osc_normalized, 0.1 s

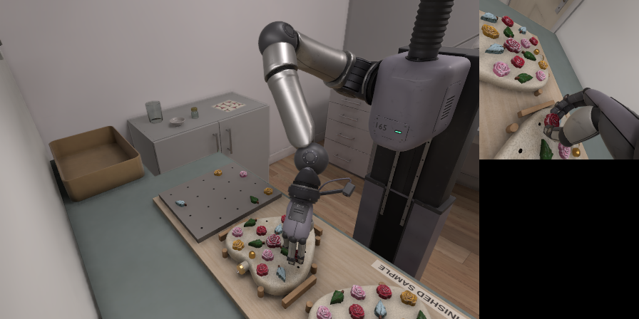R 483 41 93, 0 0 -100, 88 47 0, 19, tips 13 23 104, 20 53 105, 5 56 105, -9 35 47. Base. Camera 808 309 569, -49 -71 -51, -81 59 -5

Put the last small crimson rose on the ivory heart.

[0.002, 0.001, -0.003, 0.001, 0.002, 0.008, 0.91, 0.000, 0.000, 0.000, 0.000, 0.000, 0.000, 0.000, 0.000, 0.000, 0.000, 0.000, 0.000, 0.000, 0.000, 0.000]
